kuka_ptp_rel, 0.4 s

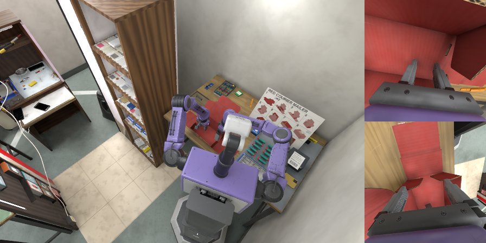R joints 104 7 66 85 -42 -81 28, 452 50 235, -12 7 -99, -89 43 14, 94. L joints 125 13 15 99 -32 -29 16, 524 200 156, 13 -6 -99, 41 91 0, 42. Torso joints 794. Base. Camera -334 40 1442, 54 21 -82, 37 -93 0

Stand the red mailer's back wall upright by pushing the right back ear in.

R: PTP_REL {A1 1.42, A2 -2.17, A3 -2.22, A4 2.58, A5 -4.62, A6 3.34, A7 3.80}
R: GRIP(90.9)
L: PTP_REL {A1 -0.14, A2 -0.01, A3 0.08, A4 -0.22, A5 0.08, A6 -0.16, A7 -0.01}
L: GRIP(42.1)
